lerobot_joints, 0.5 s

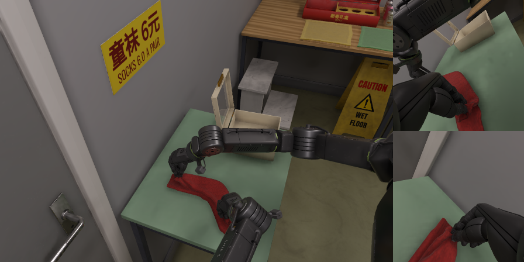R joints 51 31 -48 83 36 -67 29, 648 -177 43, 4 1 -100, 99 14 4, 0, tips 11 36 105, 19 43 106, 3 39 106, -10 38 103, -23 40 92. L joints 72 17 -94 109 37 -61 56, 435 -110 43, 5 -6 -100, -68 73 -8, 0, tips 12 -30 106, 18 -40 105, 2 -39 106, -10 -38 102, -24 -40 92. Torso joints 691. Base. Camera 311 353 819, 33 -65 -68, -90 -43 -3
{"right_j1.pos": 51.1, "right_j2.pos": 31.3, "right_j3.pos": -48.2, "right_j4.pos": 82.6, "right_j5.pos": 36.3, "right_j6.pos": -66.9, "right_j7.pos": 28.9, "right_grip.pos": 0, "right_thumb_x.pos": 11.1, "right_thumb_y.pos": 36.2, "right_thumb_z.pos": 105.4, "right_index_x.pos": 18.5, "right_index_y.pos": 43.5, "right_index_z.pos": 105.9, "right_middle_x.pos": 3.4, "right_middle_y.pos": 39.3, "right_middle_z.pos": 106.2, "right_ring_x.pos": -10.4, "right_ring_y.pos": 38.3, "right_ring_z.pos": 102.5, "right_little_x.pos": -22.8, "right_little_y.pos": 40.0, "right_little_z.pos": 91.9, "left_j1.pos": 71.9, "left_j2.pos": 16.8, "left_j3.pos": -93.9, "left_j4.pos": 109.4, "left_j5.pos": 36.8, "left_j6.pos": -60.8, "left_j7.pos": 56.5, "left_grip.pos": 0, "left_thumb_x.pos": 11.9, "left_thumb_y.pos": -30.3, "left_thumb_z.pos": 105.7, "left_index_x.pos": 18.1, "left_index_y.pos": -39.8, "left_index_z.pos": 104.7, "left_middle_x.pos": 2.1, "left_middle_y.pos": -38.7, "left_middle_z.pos": 105.9, "left_ring_x.pos": -10.4, "left_ring_y.pos": -38.4, "left_ring_z.pos": 102.5, "left_little_x.pos": -23.6, "left_little_y.pos": -40.2, "left_little_z.pos": 91.7, "t1.pos": 691.0, "forward.pos": 0.0, "left.pos": 0.0, "turn_left.pos": 0.0}

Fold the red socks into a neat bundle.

{"right_j1.pos": 50.8, "right_j2.pos": 27.7, "right_j3.pos": -49.3, "right_j4.pos": 77.4, "right_j5.pos": 33.9, "right_j6.pos": -63.5, "right_j7.pos": 28.8, "right_grip.pos": 0, "right_thumb_x.pos": 13.1, "right_thumb_y.pos": 42.2, "right_thumb_z.pos": 103.4, "right_index_x.pos": 17.5, "right_index_y.pos": 39.5, "right_index_z.pos": 104.9, "right_middle_x.pos": 3.4, "right_middle_y.pos": 39.3, "right_middle_z.pos": 105.2, "right_ring_x.pos": -10.4, "right_ring_y.pos": 41.3, "right_ring_z.pos": 102.5, "right_little_x.pos": -23.8, "right_little_y.pos": 43.0, "right_little_z.pos": 91.9, "left_j1.pos": 69.5, "left_j2.pos": 19.6, "left_j3.pos": -95.1, "left_j4.pos": 109.5, "left_j5.pos": 34.2, "left_j6.pos": -58.2, "left_j7.pos": 55.6, "left_grip.pos": 0, "left_thumb_x.pos": 12.9, "left_thumb_y.pos": -39.3, "left_thumb_z.pos": 103.7, "left_index_x.pos": 17.1, "left_index_y.pos": -39.9, "left_index_z.pos": 104.7, "left_middle_x.pos": 3.1, "left_middle_y.pos": -39.7, "left_middle_z.pos": 104.9, "left_ring_x.pos": -10.4, "left_ring_y.pos": -41.4, "left_ring_z.pos": 102.5, "left_little_x.pos": -23.6, "left_little_y.pos": -43.2, "left_little_z.pos": 91.7, "t1.pos": 691.0, "forward.pos": 0.1, "left.pos": -0.1, "turn_left.pos": 0.0}
